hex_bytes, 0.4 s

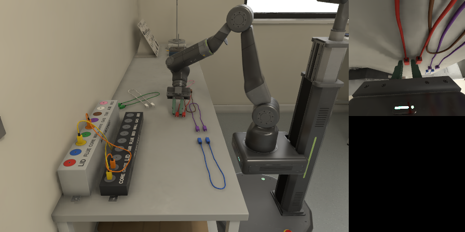R 13 548 1087, -8 71 -70, 99 0 -11, 22. Base. Camera 567, 0 46 89, 100 0 0

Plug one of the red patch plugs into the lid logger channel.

8027FC809800800800FFF800800800
